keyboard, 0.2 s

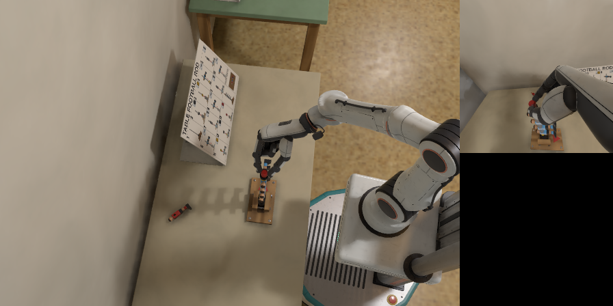R 57 1376 476, -27 72 -64, -93 -1 37, 5, tips 22 47 176, 22 83 178, 9 63 89, -14 60 80, -31 59 73. Base. Camera 1759, -4 93 36, 100 4 0

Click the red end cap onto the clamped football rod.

> d1 f4 x5
